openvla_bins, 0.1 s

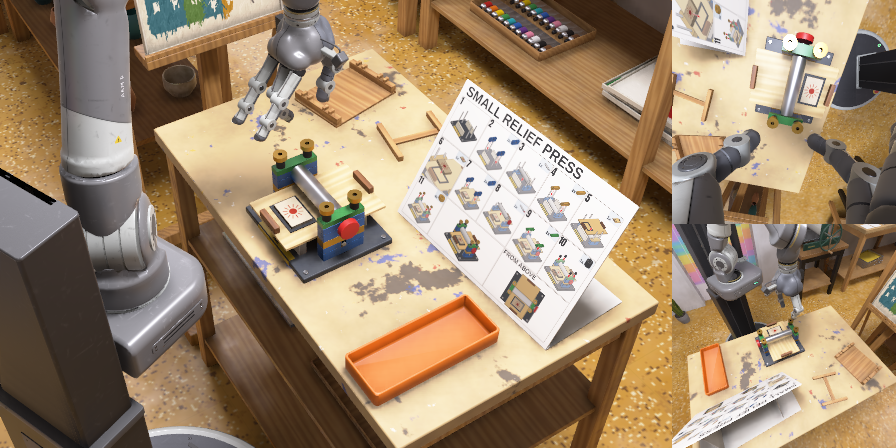R -56 -220 1675, 1 70 72, -74 48 -46, 59, tips 0 -42 176, 30 124 157, 0 40 178, -30 125 157. Base. Camera 1305, 0 -71 -71

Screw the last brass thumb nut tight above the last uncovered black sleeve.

128 126 122 128 128 128 99 128 128 128 128 128 128 128 128 128 128 128 128 128 128 128
